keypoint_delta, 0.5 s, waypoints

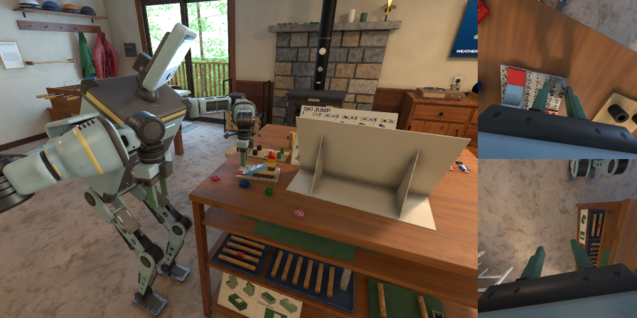R -227 390 568, 0 100 1, 24 -1 97, 50. L 23 510 1046, 0 100 0, 25 0 97, 30. Base. Camera 540, 0 43 90, 100 0 0

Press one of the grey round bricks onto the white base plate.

L500515500493499471508499529
